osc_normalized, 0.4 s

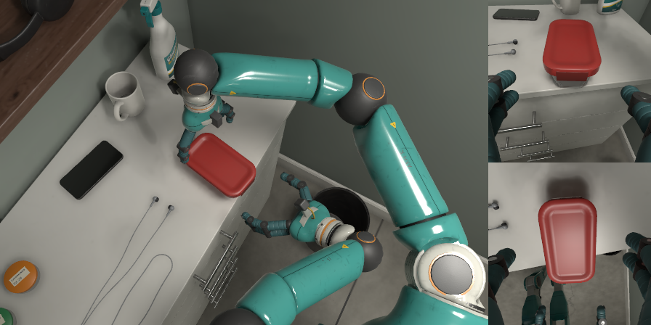R 578 -295 159, 1 -1 -100, -17 -99 1, 115, tips 0 -67 145, 12 65 147, -12 66 147. L 402 -259 94, 88 -16 -44, -19 -98 -1, 110, tips 0 64 146, 12 -63 147, -12 -63 147. Camera 319 23 962, 18 -35 -92, -87 -49 2

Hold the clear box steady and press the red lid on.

done
